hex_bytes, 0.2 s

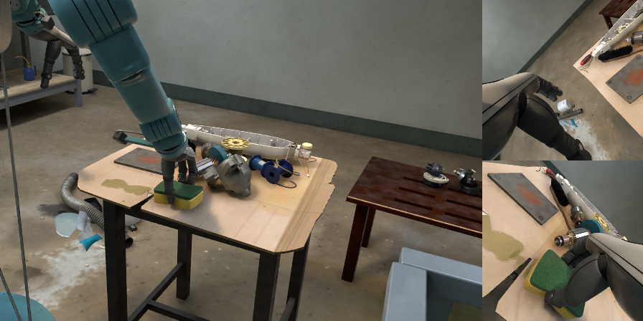R -104 452 875, 0 100 1, 36 -1 93, 42, tips 14 17 125, 21 74 126, 4 73 126. L -403 267 1052, 0 100 0, -37 0 -93, 96, tips 15 12 123, 21 -106 124, 4 -106 125. Camera 479, 3 39 92, 100 -8 0

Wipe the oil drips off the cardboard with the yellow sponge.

8FA80480A800800800BA3800800800800800800800800800800800800800800800000800800800800800800800800800
